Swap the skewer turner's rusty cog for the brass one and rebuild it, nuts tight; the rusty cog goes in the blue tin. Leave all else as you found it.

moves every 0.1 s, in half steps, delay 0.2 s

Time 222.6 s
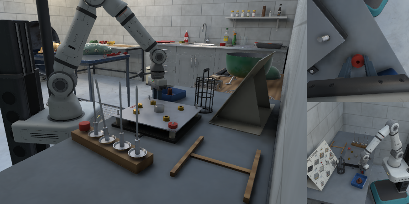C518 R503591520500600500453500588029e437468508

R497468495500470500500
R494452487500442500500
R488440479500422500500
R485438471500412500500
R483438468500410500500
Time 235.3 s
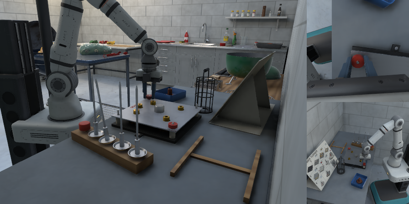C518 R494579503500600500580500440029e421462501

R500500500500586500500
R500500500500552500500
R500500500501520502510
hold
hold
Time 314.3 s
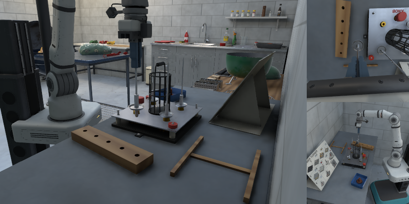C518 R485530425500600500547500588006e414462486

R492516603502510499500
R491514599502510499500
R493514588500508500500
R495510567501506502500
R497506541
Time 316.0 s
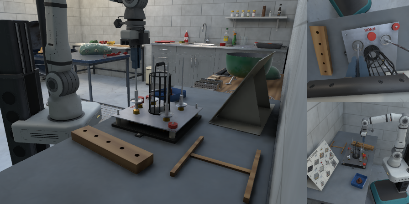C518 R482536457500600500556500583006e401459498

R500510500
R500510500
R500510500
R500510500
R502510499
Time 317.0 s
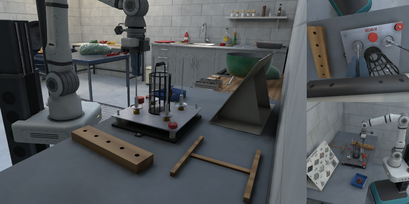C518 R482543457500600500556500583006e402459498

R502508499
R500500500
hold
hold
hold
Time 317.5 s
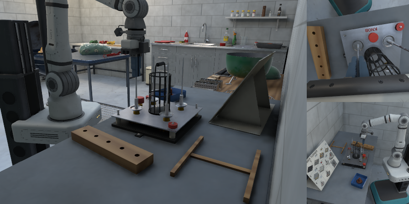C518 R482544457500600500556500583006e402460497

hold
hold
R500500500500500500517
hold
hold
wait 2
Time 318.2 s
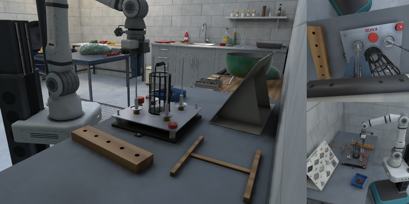C518 R482544457500600500556500583022e402459497

hold
hold
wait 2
R500488500
R500474500
R500458500
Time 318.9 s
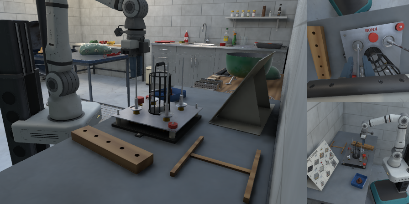C518 R482544457500600500556500583023e402459498

R500448500
R500434500
R498426501500500500537
R493418505
R486418508
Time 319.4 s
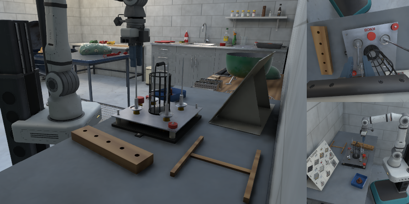C518 R482530457500600500556500583023e400459499

R476430512
R469448515
R469468515
R475482513
R487494506
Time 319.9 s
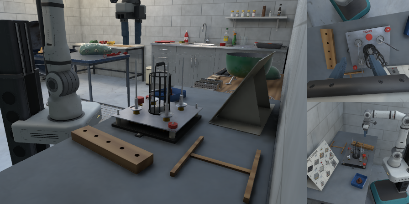C518 R477513460500600500556500583060e393459502

R497498502
hold
hold
hold
hold
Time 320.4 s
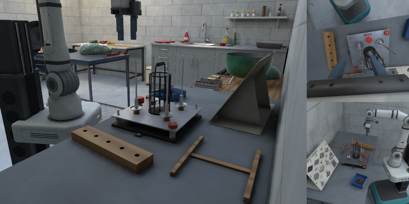C518 R475511461500600500556500583060e392459503

hold
hold
hold
hold
hold
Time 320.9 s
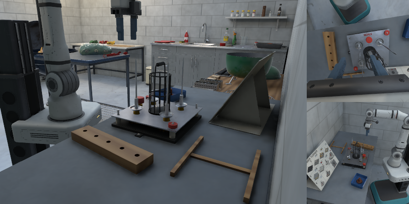C518 R475511461500600500556500583060e392459503

done
